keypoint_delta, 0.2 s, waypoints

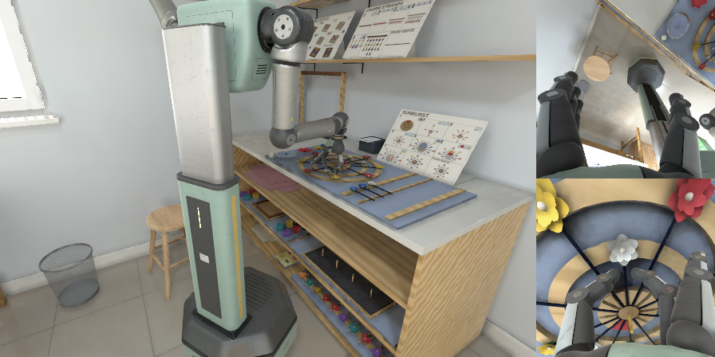R 294 475 1268, -10 99 6, -78 -12 62, 15, tips 0 -18 145, 23 92 138, 0 15 147, -23 87 141. L -222 -7 1557, 0 100 0, 84 0 -53, 126, tips 0 76 145, 23 -74 147, 0 -74 147, -23 -74 147. Base. Camera 1308, -1 38 92, 100 2 0

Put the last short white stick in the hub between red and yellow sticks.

R500500500503501497496500503t500499500i500506495m500502500r500513491 L500500500500500500500500500 B500500501
